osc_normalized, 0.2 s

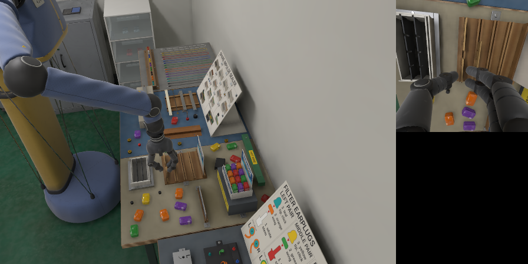R 703 -551 72, 7 1 -100, 98 18 7, 15, tips 0 -19 176, 15 18 178, -15 18 178. Base. Camera 889 -1562 1188, -2 74 -67, 100 0 -3

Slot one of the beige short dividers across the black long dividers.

[0.005, 0.002, -0.015, 0.000, 0.000, 0.000, 0.81, 0.000, 0.000, 0.000, 0.000, 0.000, 0.000, 0.000, 0.000, 0.000, 0.000, 0.000, 0.001]
